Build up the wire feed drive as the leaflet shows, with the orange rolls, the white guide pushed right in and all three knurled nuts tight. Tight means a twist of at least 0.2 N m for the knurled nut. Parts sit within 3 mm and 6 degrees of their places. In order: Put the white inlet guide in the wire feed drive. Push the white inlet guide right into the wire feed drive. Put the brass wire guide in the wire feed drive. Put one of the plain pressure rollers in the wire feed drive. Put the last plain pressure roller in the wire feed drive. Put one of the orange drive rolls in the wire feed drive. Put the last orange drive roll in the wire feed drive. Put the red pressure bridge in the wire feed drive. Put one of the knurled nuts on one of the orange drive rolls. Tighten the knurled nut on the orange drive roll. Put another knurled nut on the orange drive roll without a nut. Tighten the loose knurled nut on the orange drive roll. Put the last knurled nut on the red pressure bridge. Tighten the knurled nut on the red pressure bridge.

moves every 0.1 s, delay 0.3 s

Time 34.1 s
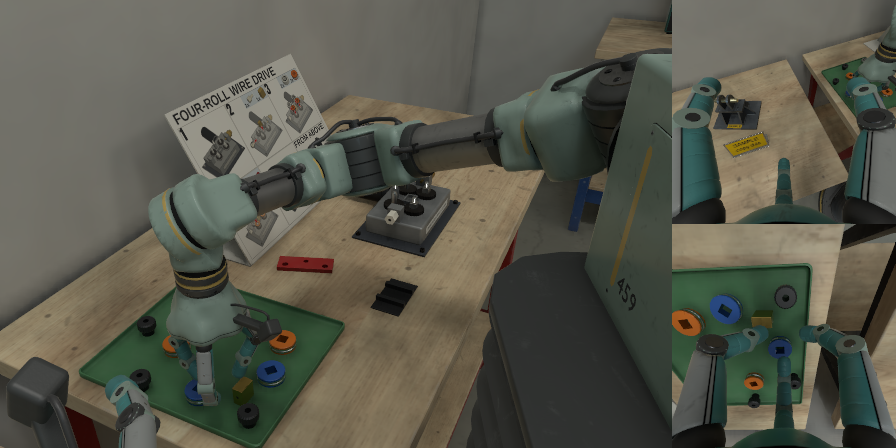C531 R459640389500600500415500447042t500471646i525514647m475515647e507586439 L452579302434547558546465581142t500582647i571459647m429459647e516575206

Rt500502499i496498499m504498499
Rt500500501i502501501m499501501
Rt500499500
hold
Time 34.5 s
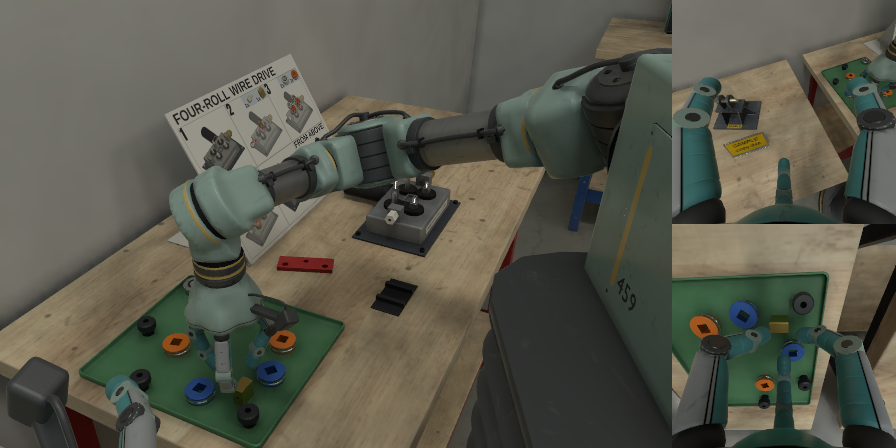C531 R464639393500600500415500447034t500474646i521512646m478512646e511586444 L453579302434547558546465581142t500582647i571459647m429459647e516575206

hold
hold
hold
hold
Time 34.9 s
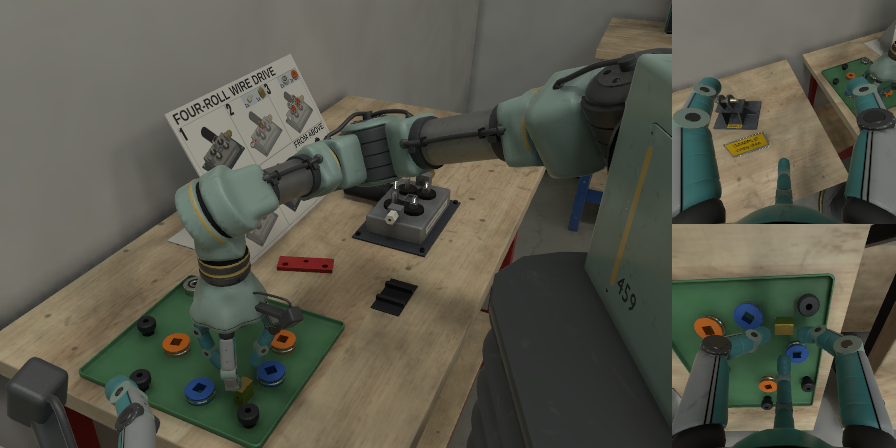C531 R464639394500600500415500447036t500474647i523513647m478513647e512586445 L452579302434547558546465581142t500582647i571459647m429459647e516575206

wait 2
R501503500
R501508499500499500500
R502513499
R502516499500498501500
R502516500
R501514500
